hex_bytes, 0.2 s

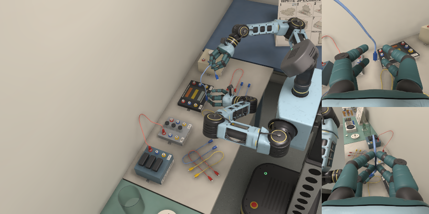R 100 1262 1269, -67 42 -62, -68 0 74, 1, tips 19 -8 133, 19 9 133, -19 9 133, -19 -8 133. L 81 1431 1213, -81 21 54, 58 29 76, 30, tips 19 23 131, 19 -23 131, -19 -23 131, -19 23 131. Base. Camera 1615, -10 77 63, 99 13 0

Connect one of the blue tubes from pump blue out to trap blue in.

800800800800800800FFF80080080080080080080080080080080080080080885F800800800BC5800800800800800800800800800800800800800800800
